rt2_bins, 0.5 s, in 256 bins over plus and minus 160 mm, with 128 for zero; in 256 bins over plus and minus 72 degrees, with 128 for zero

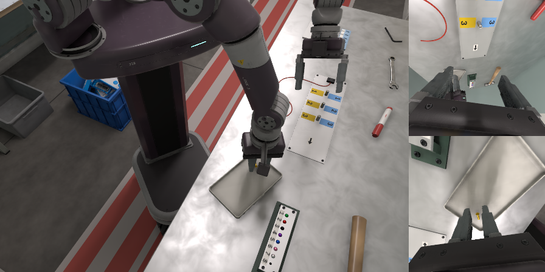R 404 122 34, 2 2 -100, -41 -91 -2, 24. L 318 348 152, 56 -29 -78, 77 54 35, 94. Camera 674 -161 691, -52 25 -82, 44 90 -1

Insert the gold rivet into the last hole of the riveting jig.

0 128 128 123 128 128 128 207 128 128 128 128 128 128 0
